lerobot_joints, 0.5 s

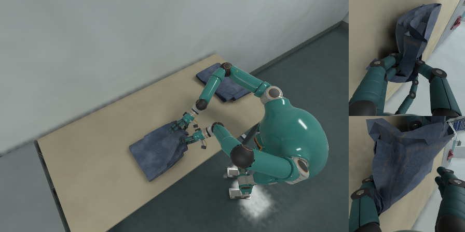R joints 111 65 -87 104 58 -33 47, 650 -56 70, 59 50 -64, 50 40 77, 125, tips 0 -72 146, 12 71 147, -12 70 147. L joints 146 38 -118 109 -124 69 144, 608 33 101, 78 11 -62, 53 42 74, 4, tips 0 13 145, 12 -7 145, -12 -8 146. Torso joints 367. Base. Camera 659 579 1195, 1 -56 -83, -100 -6 3
{"right_j1.pos": 111.2, "right_j2.pos": 64.9, "right_j3.pos": -87.3, "right_j4.pos": 104.2, "right_j5.pos": 58.2, "right_j6.pos": -32.6, "right_j7.pos": 46.7, "right_grip.pos": 99, "right_thumb_x.pos": 0.0, "right_thumb_y.pos": -71.6, "right_thumb_z.pos": 145.7, "right_index_x.pos": 11.5, "right_index_y.pos": 70.7, "right_index_z.pos": 146.8, "right_middle_x.pos": -11.5, "right_middle_y.pos": 70.4, "right_middle_z.pos": 146.9, "left_j1.pos": 146.0, "left_j2.pos": 37.5, "left_j3.pos": -118.4, "left_j4.pos": 109.4, "left_j5.pos": -123.8, "left_j6.pos": 69.0, "left_j7.pos": 143.6, "left_grip.pos": 3, "left_thumb_x.pos": 0.0, "left_thumb_y.pos": 13.4, "left_thumb_z.pos": 145.2, "left_index_x.pos": 11.5, "left_index_y.pos": -7.4, "left_index_z.pos": 145.1, "left_middle_x.pos": -11.5, "left_middle_y.pos": -7.5, "left_middle_z.pos": 145.8, "t1.pos": 367.1, "forward.pos": 0.0, "left.pos": 0.0, "turn_left.pos": 0.0}

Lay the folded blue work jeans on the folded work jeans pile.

{"right_j1.pos": 112.9, "right_j2.pos": 62.9, "right_j3.pos": -89.5, "right_j4.pos": 98.8, "right_j5.pos": 62.0, "right_j6.pos": -29.4, "right_j7.pos": 42.8, "right_grip.pos": 99, "right_thumb_x.pos": 0.0, "right_thumb_y.pos": -71.4, "right_thumb_z.pos": 145.8, "right_index_x.pos": 11.5, "right_index_y.pos": 70.8, "right_index_z.pos": 146.9, "right_middle_x.pos": -11.5, "right_middle_y.pos": 69.8, "right_middle_z.pos": 146.6, "left_j1.pos": 146.2, "left_j2.pos": 37.7, "left_j3.pos": -118.4, "left_j4.pos": 109.8, "left_j5.pos": -124.0, "left_j6.pos": 69.1, "left_j7.pos": 143.7, "left_grip.pos": 0, "left_thumb_x.pos": 0.0, "left_thumb_y.pos": -17.2, "left_thumb_z.pos": 127.3, "left_index_x.pos": 11.5, "left_index_y.pos": 14.5, "left_index_z.pos": 134.0, "left_middle_x.pos": -11.5, "left_middle_y.pos": 15.2, "left_middle_z.pos": 133.4, "t1.pos": 366.5, "forward.pos": 0.1, "left.pos": 0.1, "turn_left.pos": 0.0}
